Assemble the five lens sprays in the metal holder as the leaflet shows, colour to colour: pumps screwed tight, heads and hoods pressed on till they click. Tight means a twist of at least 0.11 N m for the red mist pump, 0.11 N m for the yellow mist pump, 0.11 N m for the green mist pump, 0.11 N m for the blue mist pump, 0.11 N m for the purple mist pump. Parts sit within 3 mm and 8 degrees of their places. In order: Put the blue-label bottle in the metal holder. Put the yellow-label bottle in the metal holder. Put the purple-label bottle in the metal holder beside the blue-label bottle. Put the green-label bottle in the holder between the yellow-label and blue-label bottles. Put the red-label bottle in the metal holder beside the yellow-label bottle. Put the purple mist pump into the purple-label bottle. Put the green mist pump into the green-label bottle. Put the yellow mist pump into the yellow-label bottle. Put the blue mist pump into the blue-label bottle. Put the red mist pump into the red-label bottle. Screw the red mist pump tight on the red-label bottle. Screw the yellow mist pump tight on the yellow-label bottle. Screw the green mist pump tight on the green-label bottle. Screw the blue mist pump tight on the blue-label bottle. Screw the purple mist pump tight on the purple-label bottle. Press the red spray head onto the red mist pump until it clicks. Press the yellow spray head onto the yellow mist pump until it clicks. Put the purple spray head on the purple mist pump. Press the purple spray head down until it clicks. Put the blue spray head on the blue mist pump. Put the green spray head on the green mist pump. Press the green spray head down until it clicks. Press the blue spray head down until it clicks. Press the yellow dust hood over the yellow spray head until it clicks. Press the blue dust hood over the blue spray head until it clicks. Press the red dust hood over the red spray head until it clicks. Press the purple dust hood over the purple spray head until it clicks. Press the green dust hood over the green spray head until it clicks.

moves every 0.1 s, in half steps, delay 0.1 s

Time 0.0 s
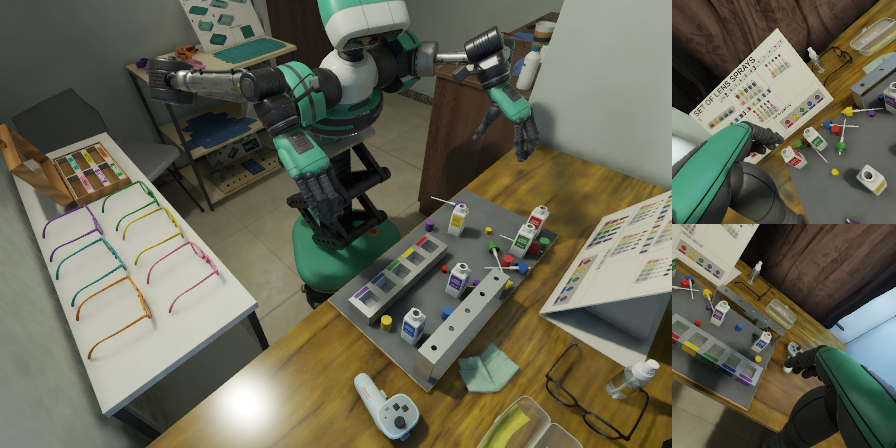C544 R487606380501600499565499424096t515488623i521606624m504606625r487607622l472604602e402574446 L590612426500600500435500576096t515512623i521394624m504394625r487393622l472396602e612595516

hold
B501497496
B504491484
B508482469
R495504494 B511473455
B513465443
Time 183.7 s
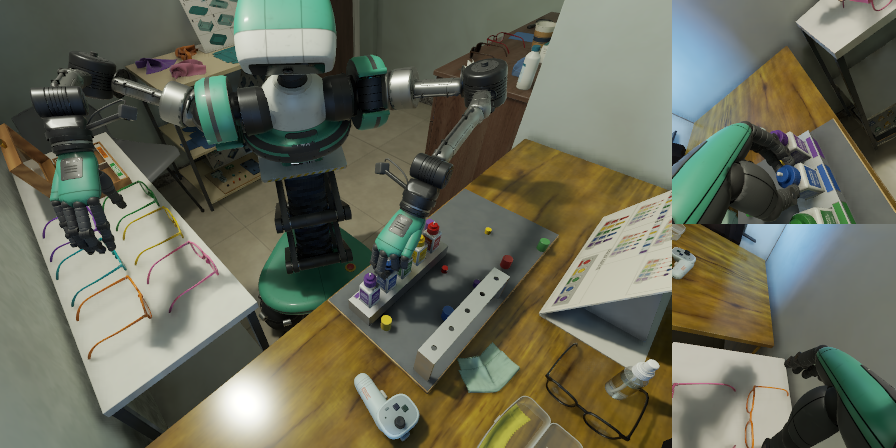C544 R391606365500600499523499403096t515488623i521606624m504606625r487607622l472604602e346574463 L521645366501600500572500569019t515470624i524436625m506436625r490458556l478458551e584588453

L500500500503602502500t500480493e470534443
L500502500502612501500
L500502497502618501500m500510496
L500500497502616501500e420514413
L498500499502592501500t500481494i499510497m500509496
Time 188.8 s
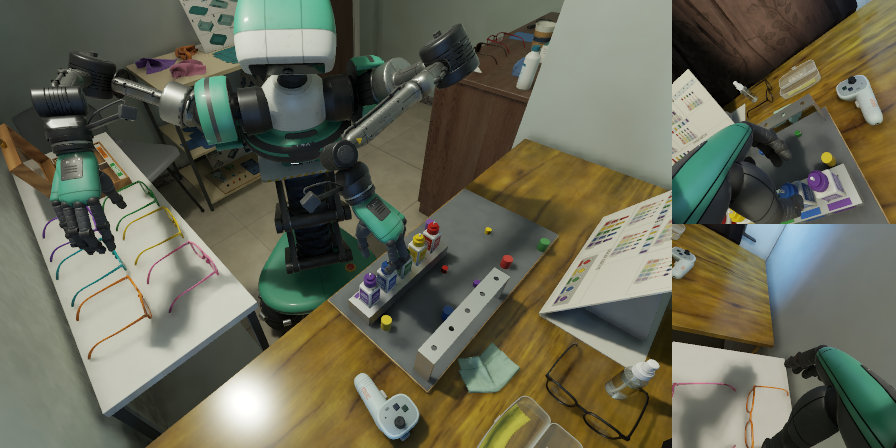C544 R391606365500600499523499403096t515488623i521606624m504606625r487607622l472604602e346574463 L514632360498600500415498553042t515481624i523424626m506425625r490460566l479461560e552565433

L486506489501388498500e406544442
L486508492503396500500e414550451
L488512493503408500500e432558461
L492510494501428498500
L496512499500446500500e462532484
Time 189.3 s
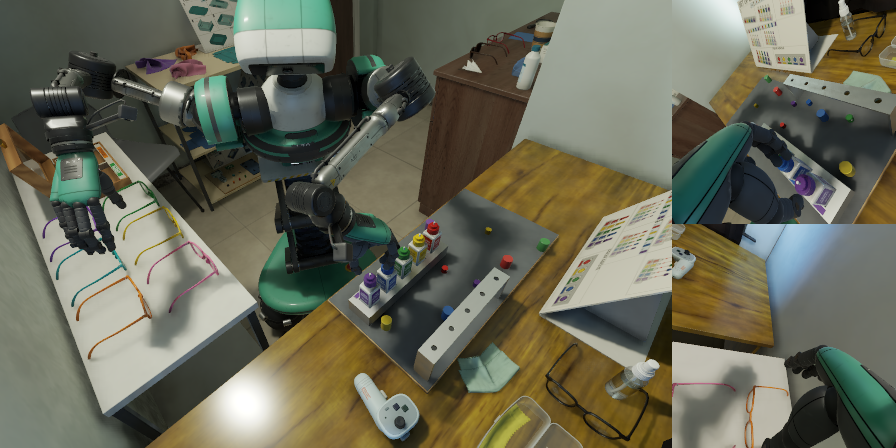C544 R391606365500600499523499403096t515488623i521606624m504606625r487607622l472604602e346574463 L511634357498600500408498461042t515481624i523424626m506425625r490460566l479461560e530576420

L497508500500468500500e471510496
Le484502498
hold
L502498501
hold
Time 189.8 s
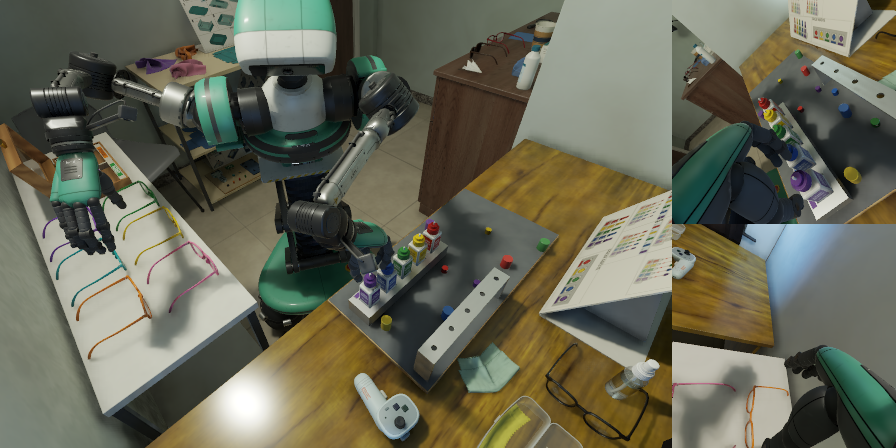C544 R391606365500600499523499403096t515488623i521606624m504606625r487607622l472604602e346574463 L510636357499600500422499438042t515481624i523424626m506425625r490460566l479461560e523580417

Li500501500m500501500
L500510500t500494500i500507500m500506500
L500524500t500489500i500512500m500512500e512518497
L500534503t500489500i500512500m500511500e518526493
L502536501t500497500i500506500m500505500e516528495
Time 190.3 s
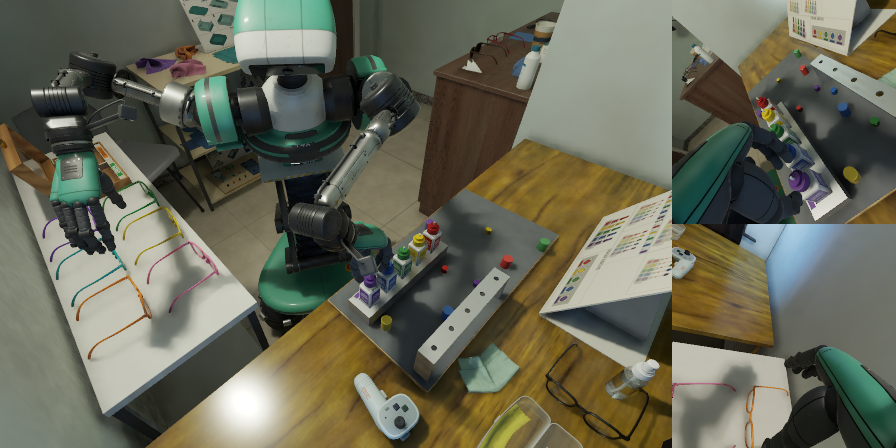C544 R391606365500600499523499403096t515488623i521606624m504606625r487607622l472604602e346574463 L510638357498600500421499438030t515476624i523431626m506431625r490460566l479461560e524581417

L500528500498500499500t500497500i500503500m500503500e511522496
L499520502t500499500i500502500m500501500e506516495
L498514499t501491498i499505498m500504499r500500498l500499499e506512499
L500506497499502502500t501489497i499507498m500505498r500500497l501499498
L500502500499532502500t501488497i499507498m500505498l501500497
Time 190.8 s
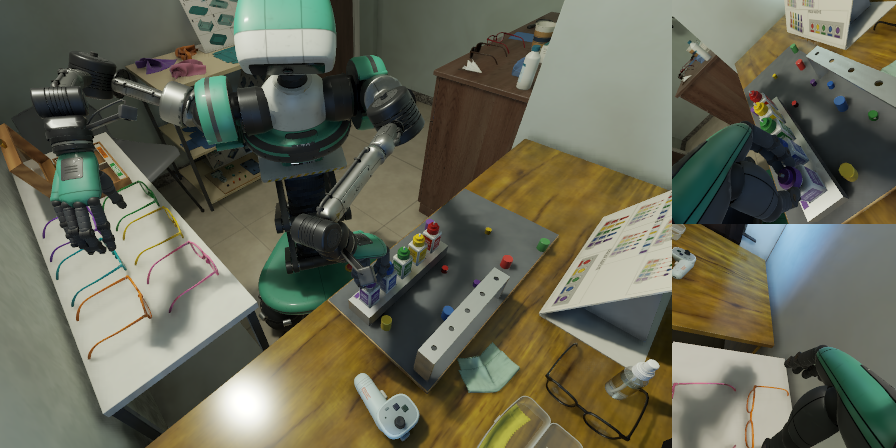C544 R391606365500600499523499403096t515488623i521606624m504606625r487607622l472604602e346574463 L510644357499600499421499438021t515472625i524437626m506437625r490460566l479461559e527586416

L500500500500576500500t501487497i499508498m500505498r500500497l500500497
L499500502500604500500m500506498r500500497e556448525
L499500502500610500500t501485496i499509498l500499498
L500500503500612500500t501484496m500507498r500499498l500499498
L500500503500612500500t501483495i498510497r500499498l500499498
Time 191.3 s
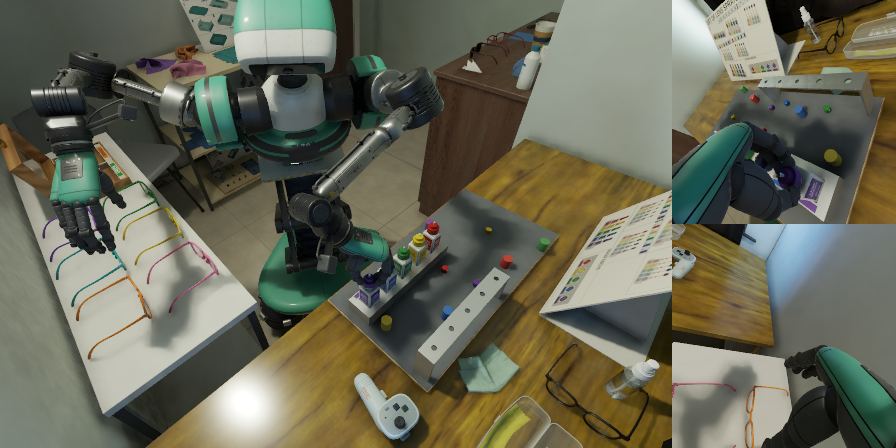C544 R391606365500600499523499403096t515488623i521606624m504606625r487607622l472604602e346574463 L510644357499600500400499499019t515471624i524437626m506437625r490460561l479460555e538578420

L500500503500612500500m500508497r499499497l500499498
L499502502500610500500t501485496m500507497l500499498
L499502502500610500500t501487496i499509497r500499498l500499498e585502553
L500502503500612500500m500505498r500499498
L503502502499610502500t501488497i499508498e580522557
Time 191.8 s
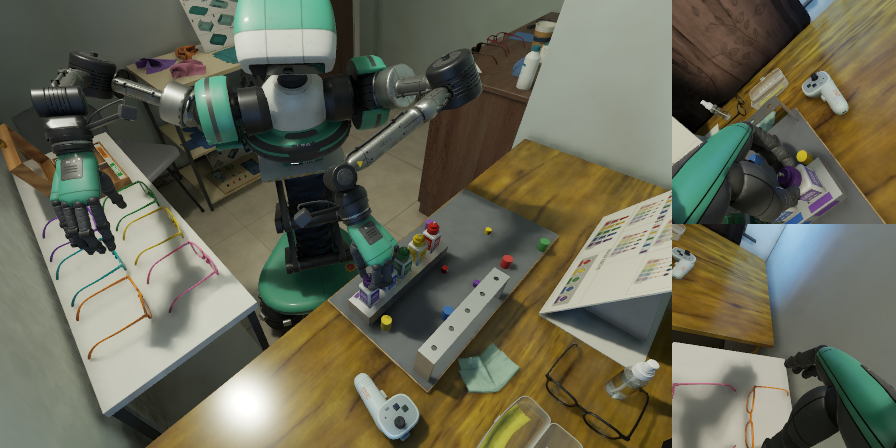C544 R391606365500600499523499403096t515488623i521606624m504606625r487607622l472604602e346574463 L510644357500600500446499584019t515472624i524437626m506438625r490458558l478458552e560574432

L503502502499608502500t501487497r500499499
L503502502499602502500t502485496m500506498l500500499
L503502500502592501500
L504502498502586501500t501487496m500505498
L502502497502586501500e514570491
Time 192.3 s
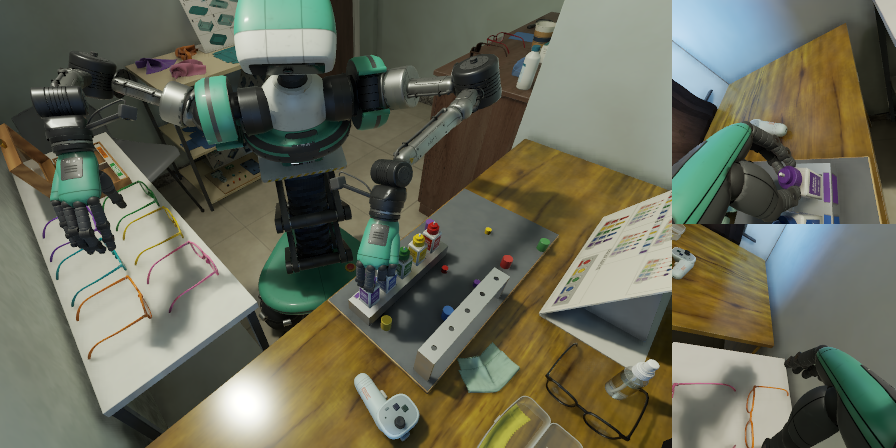C544 R391606365500600499523499403096t515488623i521606624m504606625r487607622l472604602e346574463 L510644358501600500537500593019t516472624i524437626m506438625r490457556l478458551e576583443

L504502498502588501500t500488497e506592479
L504504498502594501500
L503504500502604501500t501487497
L500504500502610501500
L500504500502612501500
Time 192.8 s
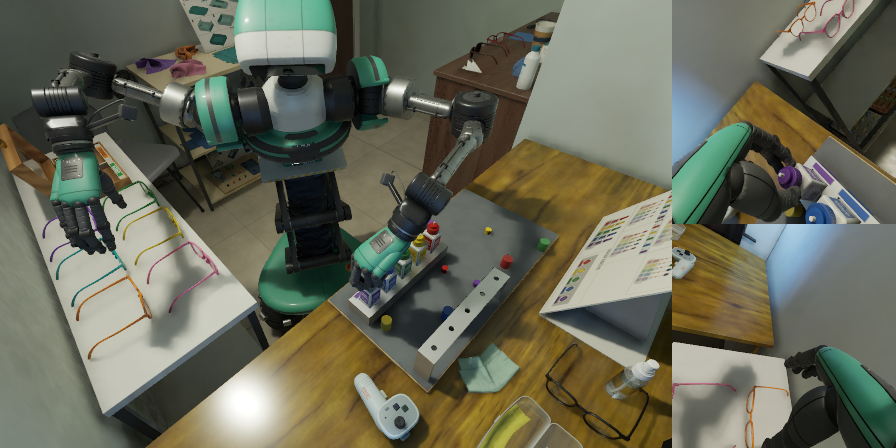C544 R391606365500600499523499403096t515488623i521606624m504606625r487607622l472604602e346574463 L511644357501600499594500535020t516472624i524437626m507438625r490457556l478458551e574600436

L501504498503614500500
L501504498501614498500e381490426
L498502499501588498500t500488497m500504499
L500502500501544498500
L502502501502514497500
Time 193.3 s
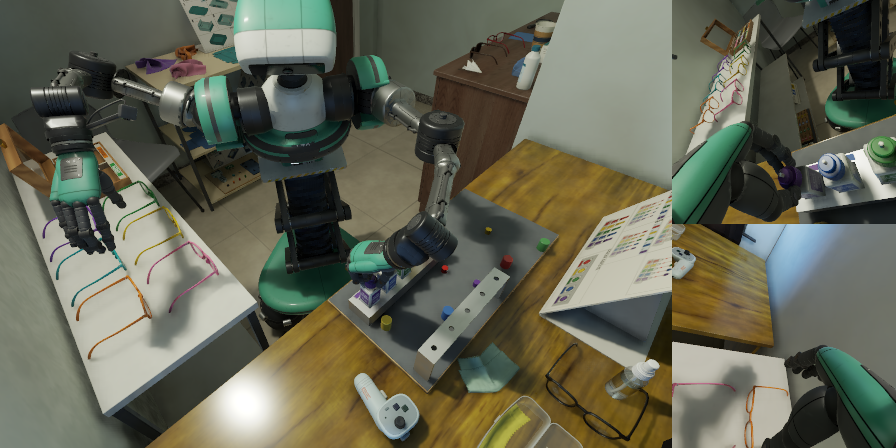C544 R391606365500600499523499403096t515488623i521606624m504606625r487607622l472604602e346574463 L511644356498600498583501444020t516472624i524437626m507437625r490457556l478458551e550602420

hold
Lt501489497
L500502500t501490498i498507498
Lt500495499i499504499m500502499
Lt500499500i501500500m500500501
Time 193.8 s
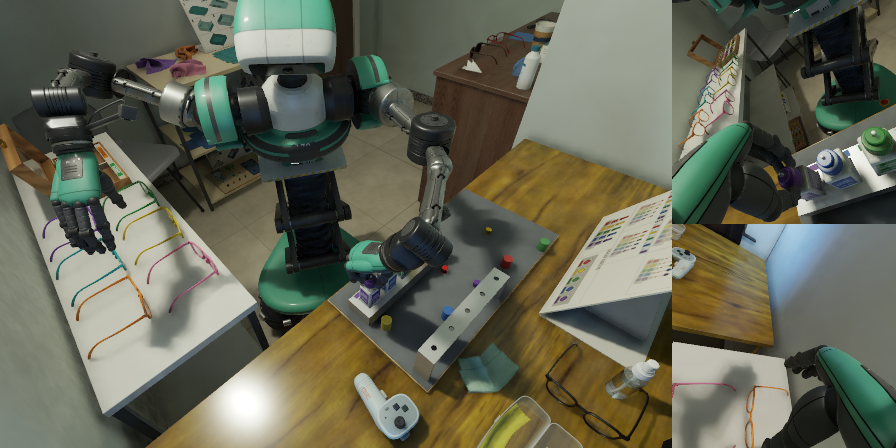C544 R391606365500600499523499403096t515488623i521606624m504606625r487607622l472604602e346574463 L511644357499600499579500439020t516472624i524437626m507437625r490457556l478458551e548602418

Lt500501500i500499500m500499500
Lt500501500i500498500m500498500
Lt500502500i500498500m500498500
Lt500503500i500497500m500497500
Lt500505500i500493500m500494500r500502503l501501503
Lt500502499i499495499m500495499r500503504l500501503
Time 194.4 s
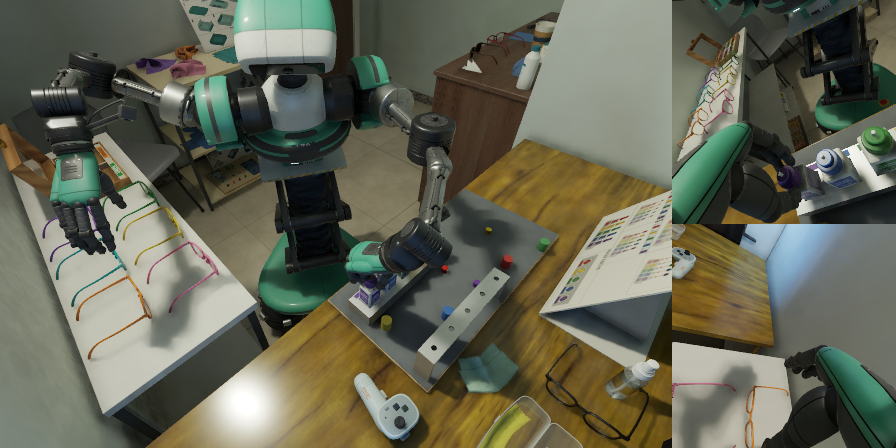C544 R391606365500600499523499403096t515488623i521606624m504606625r487607622l472604602e346574463 L511645357499600499579500439026t516475625i525434626m507434626r490457556l478458551e548602418

Lr500502506l501502506
Lt500499500l500501504
L500500500500496500500l500500503
L500500500498488499500i500501500m500501500r500500502l500500502
L502500501498460499500r500500502
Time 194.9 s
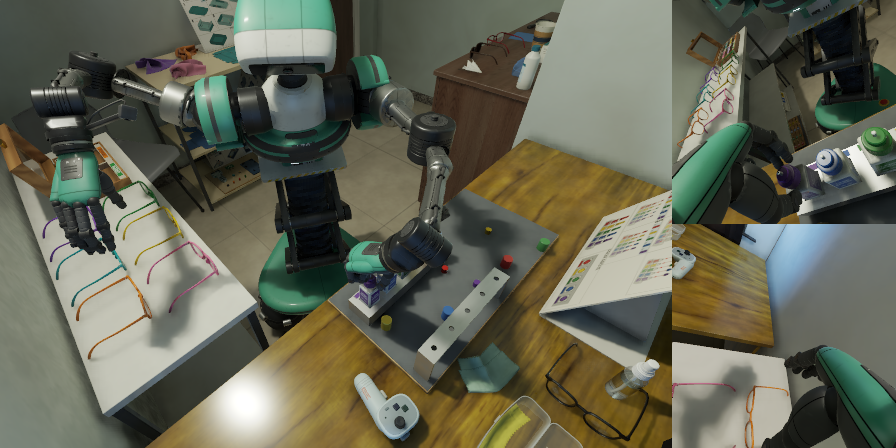C544 R391606365500600499523499403096t515488623i521606624m504606625r487607622l472604602e346574463 L511645357499600499580500440033t516477624i524429625m507429625r490460563l478460557e548602419

L502500501500420500500r500500502e591502548
L503500502499392502500r500500502l501500501
L502498504499380502500e606490579
L499496504498382503500
L498494503498392503500l500501501e563460567
